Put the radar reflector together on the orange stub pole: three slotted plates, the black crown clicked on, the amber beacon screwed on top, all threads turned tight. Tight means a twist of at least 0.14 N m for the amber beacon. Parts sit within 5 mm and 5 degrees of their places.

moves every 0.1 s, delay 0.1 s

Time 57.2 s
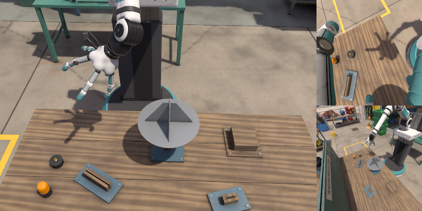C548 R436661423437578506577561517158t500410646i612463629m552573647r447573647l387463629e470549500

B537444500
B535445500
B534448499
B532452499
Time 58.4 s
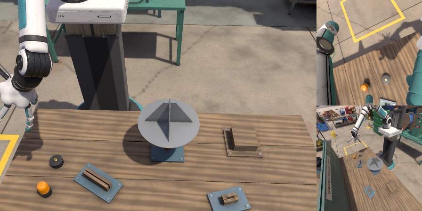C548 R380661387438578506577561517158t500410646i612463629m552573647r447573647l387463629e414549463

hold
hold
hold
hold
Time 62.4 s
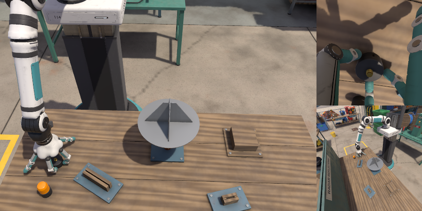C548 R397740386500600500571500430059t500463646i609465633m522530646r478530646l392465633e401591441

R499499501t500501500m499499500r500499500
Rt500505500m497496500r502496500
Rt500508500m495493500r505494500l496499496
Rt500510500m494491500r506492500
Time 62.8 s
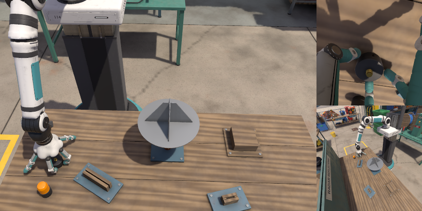C548 R397740386500600500571500430059t500463647i612464630m522530646r478530646l392465633e401591441

Rt500503499m499498499r502498499
Rt500515492i497501503m492489494r508489494l498499498
Rt500529483i494502505m485479486r515479487l501500500
Rt500536476m480473481r519473482l503501503
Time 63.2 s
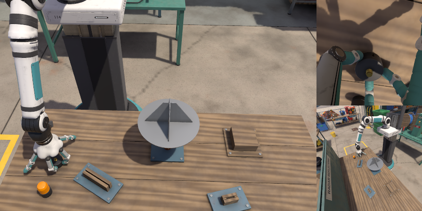C548 R397740386500600500571500430047t500469646i612464630m519526646r481526646l392465633e401591441

R500497501i494502505l505502504
R501484501i494502505m481472482l504501503
R503469501499500499500t500534478i494502505r519473482l504501503
R513458503496500499500i494502504m481472481l504501503
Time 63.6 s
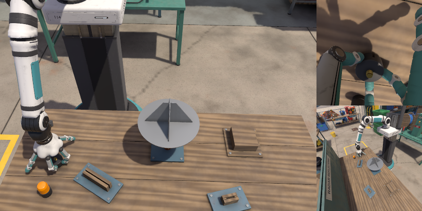C548 R398738387500600500571500430045t500471645i605466636m518526645r482525645l397467638e401589441

R524456506494499498500i493502504l503501502
R533457507493499497500i493502504l501501501
R538461508493499497500i493502504
R541464509493499497500i493502504
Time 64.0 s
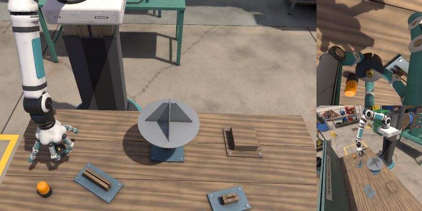C548 R409718388503599490572491431045t500471645i596469642m518526646r482525645l402468641e409566449

R542465509493499497500
R542466509494499498500
R543467509494499498500
R544468509495499498500
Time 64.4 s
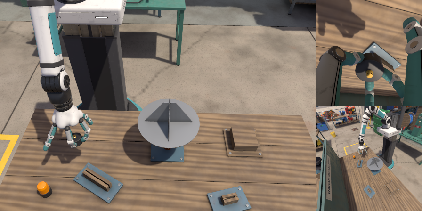C548 R426705391506598482572483433045t500471645i591471645m518526646r482525645l400468640e416556456

R544469509496499498500
R545470509
R545470509499499499500
R545470509500498500500
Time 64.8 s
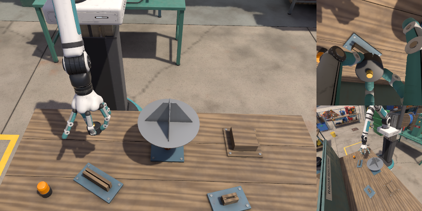C548 R448690395508597476573477435045t500471645i590471645m518526646r482525645l400468640e427545468

R545471509502498501500
R546471509503499501500
R547472509504499501500
R547473509506499501500
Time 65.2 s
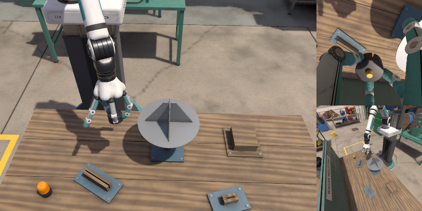C548 R468678399507597478574480436045t500471645i590471645m518526646r482525645l400468640e434541475

R547474509507499502500
R548475508507499502500
R549476509507499502500
R549480509508499502500
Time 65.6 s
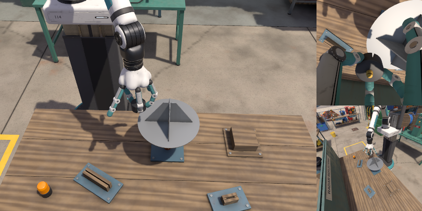C548 R487668402505599487576488436045t500471645i590471645m518526646r482525645l400468640e440542477

R548485509508499503500
R541494508506499502500
R531500506504499501500
R516501504502499500500
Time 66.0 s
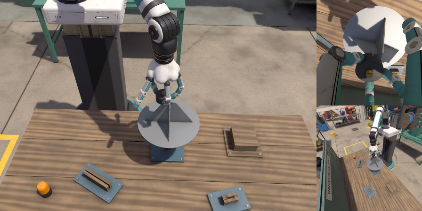C548 R509663406500600498577499436045t500471645i590471645m518526646r482525645l400468640e452551475

R504500502t500533479i499500500m482471480r519473481
hold
hold
hold
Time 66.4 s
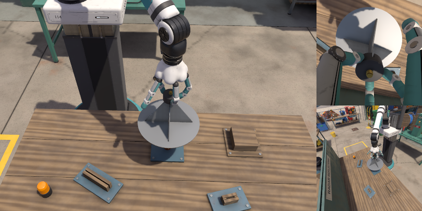C548 R512663406500600500577500436045t500471645i589471645m518525645r483525645l400468640e453552475

R499501500
R498503499499501500500
R498504499
R498504500499501500500
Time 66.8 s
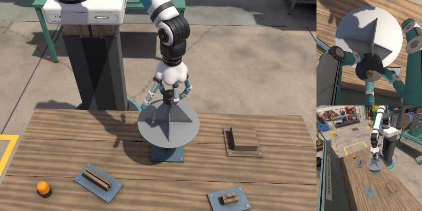C548 R511665406500600499577499436045t500471645i589471645m519525645r483525645l400468640e453553475

R498504500499501500500
R498504500
R499504501
R499504501
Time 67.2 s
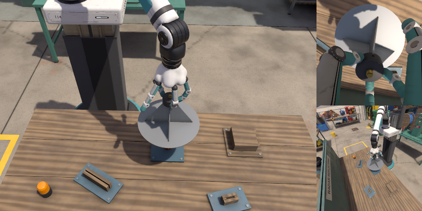C548 R511667405500600498576499435045t500471645i589471645m519525645r483525645l400468640e453554474

R499504502
R499504503
R499504503
R499504503
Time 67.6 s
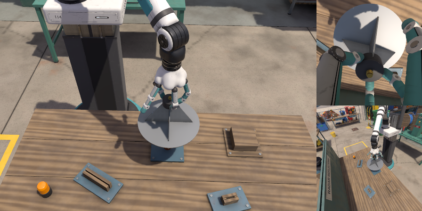C548 R511669406500600498576499435045t500471645i589471645m519525645r483525645l400468640e454554474

R499503503
hold
hold
hold
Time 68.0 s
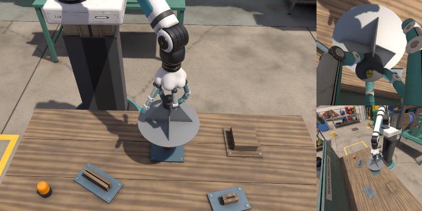C548 R511670407500600498576499435045t500471645i589471645m519525645r483525645l400468640e454554474

R499505501
R499510501
R499513502
R498518502t500534477m481474482r518473482
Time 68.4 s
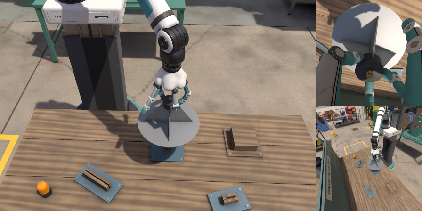C548 R512671406500600498576498435045t500471645i589471645m518525645r483525645l400468640e454555474

R498522502
R498524503
R498524503
R497523503t500532480
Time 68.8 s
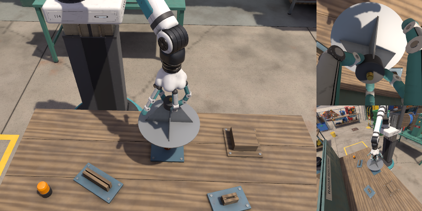C548 R512672406501600497576497435045t500472643i589471645m518526644r483527645l400468640e455556473

R497517503
R497510503
R497503503
R497497503
R498495502
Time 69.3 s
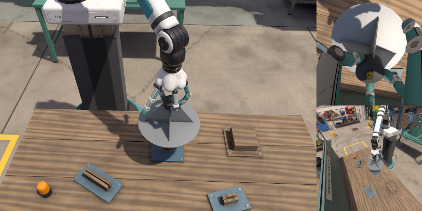C548 R512671406500600497576498435045t500472643i589471645m518526645r483526645l400468640e454555474

R498495502
hold
hold
Rt500534478r518474483
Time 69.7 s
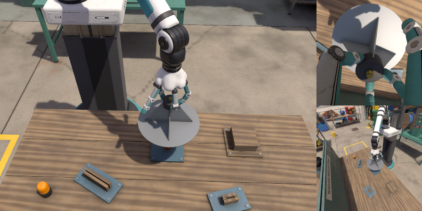C548 R511671406500600498576499435045t500471644i589471645m518526645r483526645l400468640e454554474

R499496501
hold
R499499501
R499501501t500527485m485479488r514479488
Rt500510496m495492497r505492497
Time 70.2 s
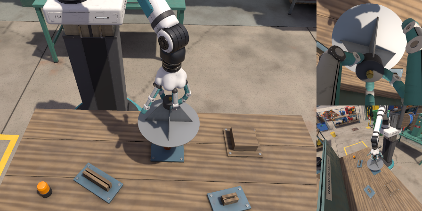C548 R512671406500600498576499435045t500471644i589471645m518526645r483526645l400468640e454555474

Rt500499500m500500501r500500501
Rm500501500r500501500
Rt500500499
Rm500501499r500501499
Rt500498500m502502500r498502500
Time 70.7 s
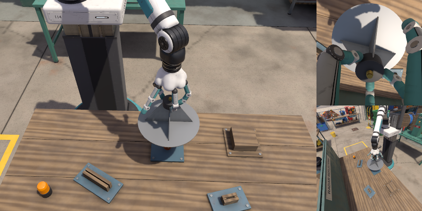C548 R511671406500600498576499435050t500468644i589471645m520528645r482528645l400468640e454555474

Rt500492501i508498496m505506500r494506500l496498497
Rt500489502i515495491m506507501r493507501l492497493
Ri516495490m504505501r495505501l492497493
Rt500496501i514495490l493498494
Ri509497493l494498495
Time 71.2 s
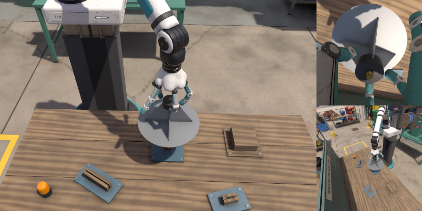C548 R511671406500600498576499435068t500458646i604466637m525534646r476534646l396466637e454555474

Ri507498494l495498496
hold
Rl496499497
Rl496499496
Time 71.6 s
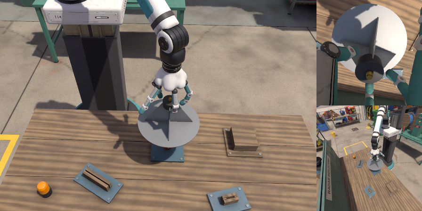C548 R511671406500600498576499435069t500457646i612464630m525534646r475534646l391465633e454555474

R499496501
R499484501l496499496
R498470501499499500500t500501500m499499500r501499500
R493459499497496499500t500504500m497496500r502496500
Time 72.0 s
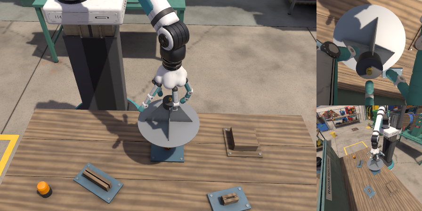C548 R511665406500600498576498435069t500458646i612464629m525534646r475534646l391465633e453552475

R488454497495492499500t500500501m499500500r500499500
R479455494492488498500t500509498i498500502m495493498r505493498l498499498
R471460490490486498500t500501500i501500500m499499500r501499500l497499497
R463467486489486499500t500505498i500500501m498497499r502497499
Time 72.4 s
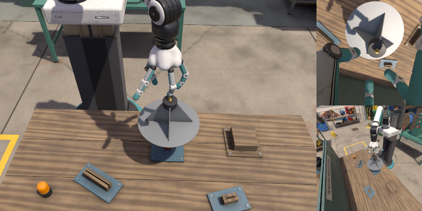C548 R505649404503599489584491447059t500463646i612464630m522530646r478530646l391465633e446543481

R458475484489486500500t500498501i501500499m501501501r499501501
R455484482489486500500t500499501
R453490481489486500500
R451496481489486501500
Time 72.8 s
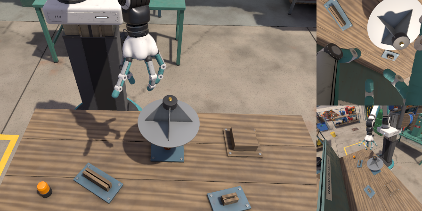C548 R487639396508596474593483468060t500462646i613464629m522531646r478530646l391465633e434533488

R451500481489486502500
R451505480490487503500
R452509480491487504500
R453514481493487504500
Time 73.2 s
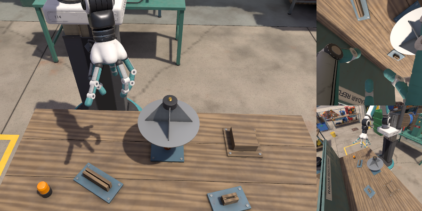C548 R467640386512592462598483491060t500462647i613463629m522531646r478531647l391465633e425529490

R454517482494487505500
R455520482495487506500
R456523482496487506500
R457526483498487506500
